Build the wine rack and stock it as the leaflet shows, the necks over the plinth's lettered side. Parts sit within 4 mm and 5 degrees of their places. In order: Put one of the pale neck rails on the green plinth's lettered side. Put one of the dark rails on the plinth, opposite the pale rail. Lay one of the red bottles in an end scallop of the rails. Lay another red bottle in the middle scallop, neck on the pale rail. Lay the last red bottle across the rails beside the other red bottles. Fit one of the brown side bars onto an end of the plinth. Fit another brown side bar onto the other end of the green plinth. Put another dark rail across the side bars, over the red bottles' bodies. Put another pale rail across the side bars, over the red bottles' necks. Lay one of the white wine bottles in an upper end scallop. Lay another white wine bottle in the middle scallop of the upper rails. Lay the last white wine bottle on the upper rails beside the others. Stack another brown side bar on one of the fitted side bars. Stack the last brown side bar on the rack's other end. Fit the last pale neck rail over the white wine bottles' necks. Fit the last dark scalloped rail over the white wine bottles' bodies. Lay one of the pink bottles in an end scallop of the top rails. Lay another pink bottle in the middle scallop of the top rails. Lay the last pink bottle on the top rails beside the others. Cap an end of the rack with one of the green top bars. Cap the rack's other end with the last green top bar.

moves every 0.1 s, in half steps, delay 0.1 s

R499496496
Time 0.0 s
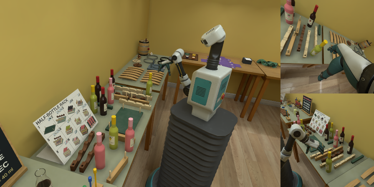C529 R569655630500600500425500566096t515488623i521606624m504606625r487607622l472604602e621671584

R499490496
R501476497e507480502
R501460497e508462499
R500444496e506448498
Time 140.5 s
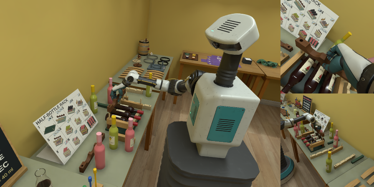C529 R471679539497598483401499515018t515530624i521564626m504562625r487560622l472559609e571633512

R500510496500502500500
R500508496
R500504496
R500504496
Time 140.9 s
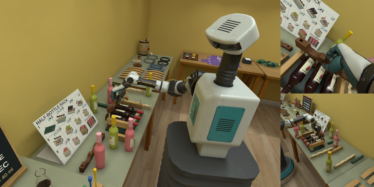C529 R471681538496598483401499516018t515530624i521564626m504562625r487560622l472559609e571635511

R501504497
R501504497
R501504497
hold
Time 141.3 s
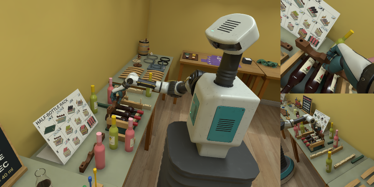C529 R471683538496598483401499516018t515530624i521564626m504562625r487560622l472559609e570636510

hold
hold
R502498499499500503500
R504502499
R504508499498500501500
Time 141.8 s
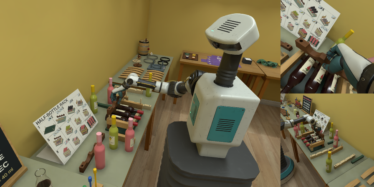C529 R471684538496598482401498516018t515530624i521564626m504562625r487560622l472559609e571636510

R501512497
R501520497
R501526497
R501528497
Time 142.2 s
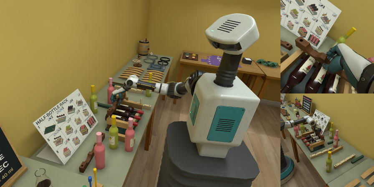C529 R471688539496598482401499516018t515530624i521564626m504562625r487560622l472559609e570637509

R501526497
R501520497
R501514497
R501506497
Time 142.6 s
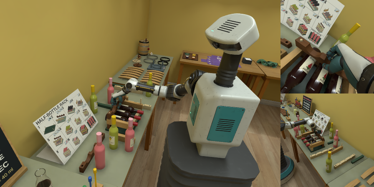C529 R471694538496598482401499516018t515530624i521564626m504562625r487560622l472559609e568640506

R501502497
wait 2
R503498497t499520493i500488496m500494497r500496499
Rt499507498i500496499m500498499r500499500
Rt500499500i500501500m500501500r500501500l500501500
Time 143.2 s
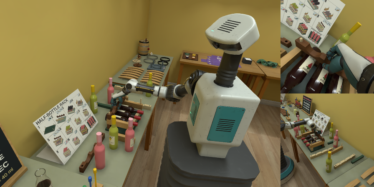C529 R471695538495598482401498516018t515530624i521564626m504562625r487560622l472559609e568641506

R501498497t500497500i500503500m500503500r500503500l500504500
Rt500495500i500505500m500505500r500504499l500506500
Rt500493500i500507500m500508500r501510499l500509500
Rt500495500i500504500m500506500r500509500l500509500
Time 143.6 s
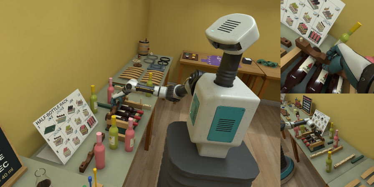C529 R472696538496598482401499516025t515526624i521567626m504565625r487563622l472563609e568641506

Rt500498500m500503500l501508500
R501492497r500502500
R501468497
R501444497
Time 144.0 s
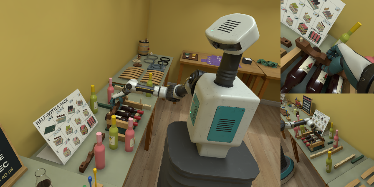C529 R471695538496598482401499516034t515522624i521572626m504571625r487571622l473573609e568641506

R499434498
R499440498499504498500
R496456500500516494500
R490472502499528492500
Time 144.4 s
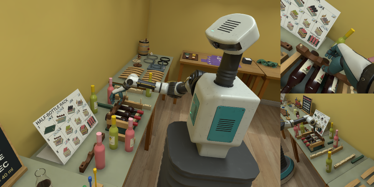C529 R471684539496598482401499517034t515522624i521572626m504571625r488571622l473573609e570636510

R486484503499534492500
R482484505502534493500
R481484505502534493500
R481484505502536493500
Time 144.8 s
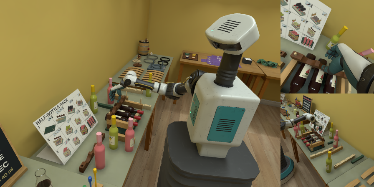C529 R469680540497598482408505539034t515522624i521572626m504571625r488571622l473573609e566638507

R482486505502536495500
R484486504502534495500
R486484503504534494500
R485484501504532494500
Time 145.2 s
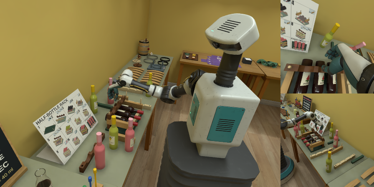C529 R465677541497599484421508561034t515522624i521572626m504571625r488571622l473573609e558642502

R491488499503520497500
hold
hold
R503496497500500500500
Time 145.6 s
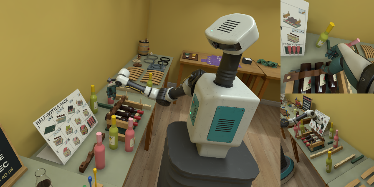C529 R462676542498599486432509573034t515522624i521572626m504571625r488571622l473573609e553644498

hold
hold
R501496497 B500495497
B499487490
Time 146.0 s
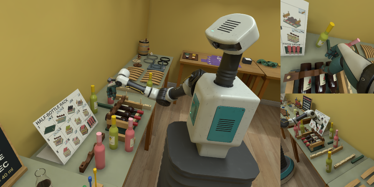C529 R462676542498599486432509573034t515522624i521572626m504571625r488571622l473573609e552644498

B498478483
B497471478
B496464474
B495460470
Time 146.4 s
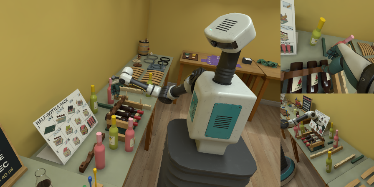C529 R470675555497599486435509576034t515522624i521572626m504571625r488571622l473573609e558643507

B495458468
B495458468
B495461470
B496465474
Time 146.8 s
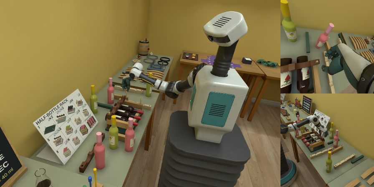C529 R489676583496599486442509581034t515522624i521572626m504571625r488571622l473573609e572644526

B497470478
B498478483
B498487489
hold
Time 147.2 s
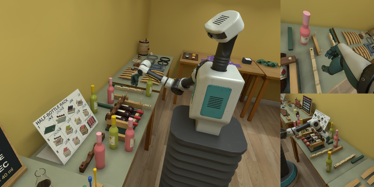C529 R505676601495599486448509585034t515522624i521572626m504571625r488571622l473573609e584644539

hold
hold
hold
hold
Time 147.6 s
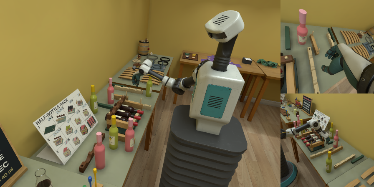C529 R506675601495599487449508585034t515522624i521572626m504571625r488571622l473573609e585644540

hold
hold
hold
hold
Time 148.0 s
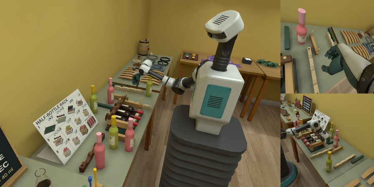C529 R506676603495599487449509585034t515522624i521572626m504571625r488571622l473573609e585644540

hold
R502516493499514498500
R501538491498528494500
R499550487498532494500
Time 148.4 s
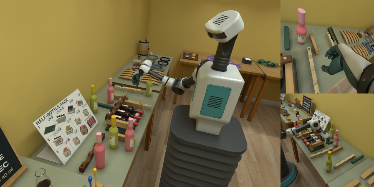C529 R506677602495599487452509587034t515522624i521572626m504571625r488571622l473573609e584644539

R499546487500532494500
R503546486500534494500
R502546484500534494500
R502544484502532493500
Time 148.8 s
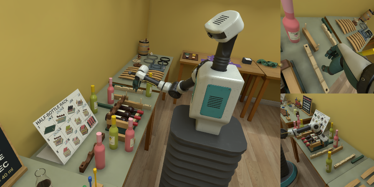C529 R506688600496599486475512596034t515522624i521572626m504571625r488571622l473573609e578649532

R504542483502532493500
R505544481502534495500
R504544483502534495500
R503542486502532495500
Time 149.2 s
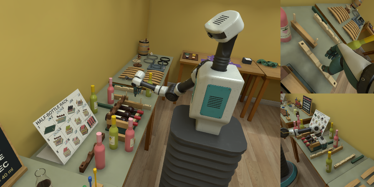C529 R507698597497599488500512599034t515522624i521572626m504571625r488571622l473573609e571651526

R504536488503530497500
R503522492504520499500
hold
R501496497500500500500
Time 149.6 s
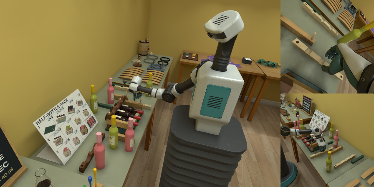C529 R507706595497599490520510597034t515522624i521572626m504571625r488571622l473573609e566650522

hold
R501500497
R502524499
R502550499
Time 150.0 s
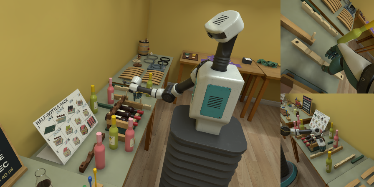C529 R507707595498599490520510597034t515522624i521572626m504571625r488571622l473573609e565650522

R501556497
R501544497500500500500
R501530497
R503520497
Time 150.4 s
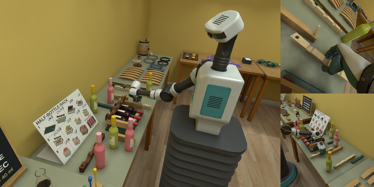C529 R507718595498599490520511597034t515522624i521572626m504571625r488571622l473573609e561648521

R501508497500500500500
hold
hold
hold
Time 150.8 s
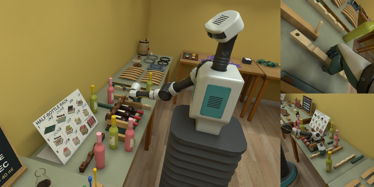C529 R507721595498599489520511597034t515522624i521572626m504571625r488571622l473573609e559647521

hold
hold
R503494497
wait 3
Rt500505500i500493499m500495500r500495500l500496500
hold
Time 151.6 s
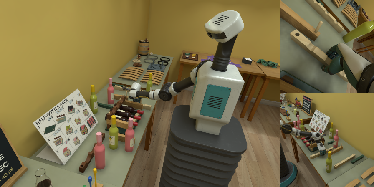C529 R507721595498599489520511597034t515522624i521572626m504571625r488571622l473573609e559647521

Rt500505500i500494500m500495500r500495500l500496500
Rt499504500i500501500m500495500r500495500l500495500
Rt499504500i500502500m500495500r500495500l500495500
Rt500499500m500495500r500495500l500495500
